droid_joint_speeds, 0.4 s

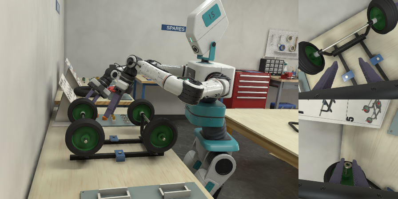R joints 94 8 -103 50 97 -39 -65, 736 26 140, 54 43 -73, -75 -15 -65, 26. L joints 89 53 -73 97 76 -89 31, 573 292 195, 39 0 -92, -17 -98 -7, 70. Torso joints 351. Base. Camera 494 1461 533, -8 -97 -22, -99 7 8

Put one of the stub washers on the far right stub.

[0.00, -0.10, 0.00, -0.05, -0.04, -0.01, 0.07, 1.00, 0.00, 0.00, 0.00, 0.00, 0.00, 0.00, 0.00, 0.45, 0.000, 0.000, 0.000, 0.000]
